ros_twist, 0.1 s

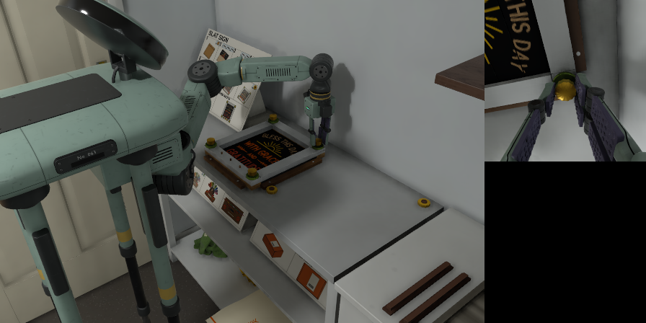R 744 -33 69, 0 0 -100, 98 -21 0, 26. Base. Camera -186 -972 848, 46 70 -55, 81 -58 -5

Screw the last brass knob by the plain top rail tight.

twist: {linear: {x: 0.000, y: 0.000, z: 0.000}, angular: {x: 0.02, y: 0.01, z: -2.13}}
gripper: {position: 0.020}
cmd_vel: {linear: {x: 0.000, y: 0.000}, angular: {z: 0.00}}
